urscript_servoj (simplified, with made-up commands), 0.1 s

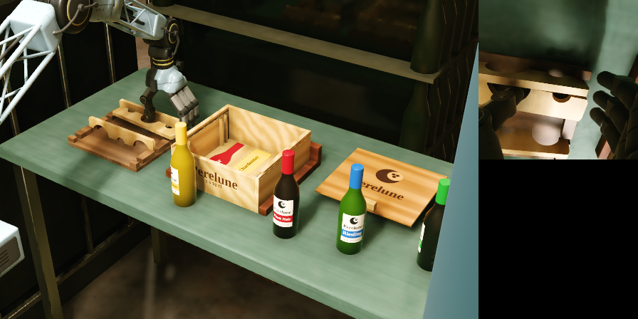R joints -3 60 2 63 -4 57 94, 921 57 946, 0 -3 -100, 4 -100 3, 102, tips 0 -63 176, 30 63 178, 0 62 178, -30 62 178. Torso joints 587. Base. Camera -517 -1005 1943, 73 42 -54, 49 -87 0
servoj([-0.0579, 1.0468, 0.0323, 1.1040, -0.0647, 0.9923, 1.6397])
rq_move(85)
set_thumb([0.000, -0.063, 0.176])
set_index([0.030, 0.063, 0.178])
set_middle([0.000, 0.062, 0.178])
set_ring([-0.030, 0.062, 0.178])
set_torso([0.587])
set_base([0.000, 0.000, 0.0000])

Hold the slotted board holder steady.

servoj([-0.0576, 1.0628, 0.0299, 1.1053, -0.0635, 0.9724, 1.6380])
rq_move(93)
set_thumb([0.000, -0.059, 0.176])
set_index([0.030, 0.060, 0.178])
set_middle([0.000, 0.059, 0.178])
set_ring([-0.030, 0.059, 0.178])
set_base([0.000, 0.000, -0.0003])
